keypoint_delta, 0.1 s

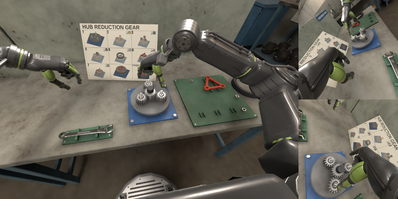R 6 339 390, 0 100 0, -85 0 53, 72, tips 15 -12 123, 15 106 123, 6 44 74, -10 41 66, -21 39 60. L -293 316 341, 15 98 9, -86 17 -49, 17, tips 15 -24 124, 15 -69 125, 6 -44 75, -10 -40 66, -22 -39 60. Base. Head -9 50. Camera 488, 0 77 64, 100 0 0

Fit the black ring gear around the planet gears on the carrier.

R498500500497500502504500497t500500500i501500500m500500500r500500500l500500500 L498500500497502497504500502t500500500i500500500m500500500l501500500 B500495500
